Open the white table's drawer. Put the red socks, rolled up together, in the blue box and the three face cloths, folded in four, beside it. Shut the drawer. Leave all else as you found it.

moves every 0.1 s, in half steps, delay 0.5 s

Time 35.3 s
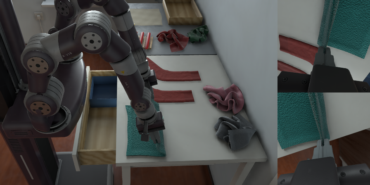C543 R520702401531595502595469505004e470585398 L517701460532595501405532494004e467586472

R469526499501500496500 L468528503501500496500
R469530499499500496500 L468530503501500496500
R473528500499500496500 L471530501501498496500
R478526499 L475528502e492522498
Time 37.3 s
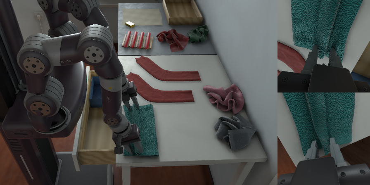C543 R501718400535594502593465505031e472595398 L498717460535594502406535495030e453600473

hold
hold
R498498500500500502500 L498498500499500504500
R496498499501500506500 L496498499498500508500
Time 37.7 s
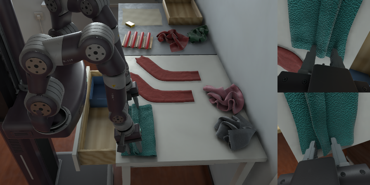C543 R500718400525597501597475505035e472593398 L497717459524597502403524495036e461596470

R494500501500500510500 L494498501500500510500
R492500500499500512500 L492498500499500514500
R489500502501500515500 L490498500498500516500
R487500501500498516500 L487500501498500516500
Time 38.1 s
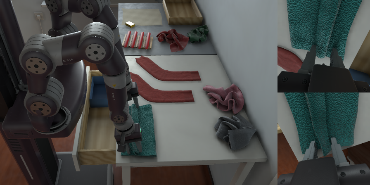C543 R499718400524597501597476505035e472593399 L497717459524597502403524495036e461596470

R487498501499498514500 L488500499499498512500
R485498501500500508500e492502500 L488498499498498508500
R484498500e486502499 L486498499
R482498500e488500499 L484498500
